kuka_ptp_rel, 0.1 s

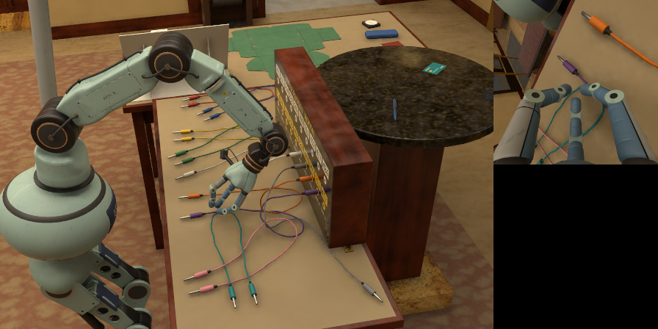R joints 12 47 86 -10 80 -12, 370 -138 41, -66 -6 -74, 74 6 -67, 16, tips 0 -16 147, 14 8 147, -14 8 146. Torso joints 278. Base. Camera 280 -1403 1085, 11 80 -58, 98 -17 -4

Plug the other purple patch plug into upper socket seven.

PTP_REL {A1 -0.02, A2 -0.78, A3 1.84, A4 -0.03, A5 -1.05, A6 0.21}
